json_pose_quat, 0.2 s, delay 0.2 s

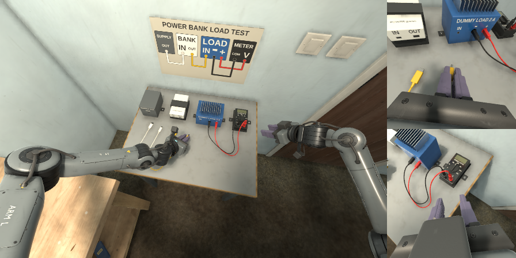R 566 -332 151, 51 36 -78, 57 -82 -1, 36. L 574 40 49, 65 -43 -63, -55 -84 0, 10. Base. Head 0 62. Camera 224 0 808, 47 0 -88, 0 -100 0
{"right": {"position": [0.566, -0.332, 0.151], "rotation": [0.103, -0.900, -0.281, -0.316], "gripper": 0.036}, "left": {"position": [0.574, 0.040, 0.049], "rotation": [0.124, 0.867, -0.257, 0.409], "gripper": 0.010}, "base": [0.000, 0.000, 0.000], "head": [0.002, 1.084]}

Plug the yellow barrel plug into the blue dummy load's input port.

{"right": {"position": [0.566, -0.333, 0.152]}, "left": {"position": [0.617, -0.013, 0.061], "rotation": [0.054, 0.897, -0.113, 0.423], "gripper": 0.000}}
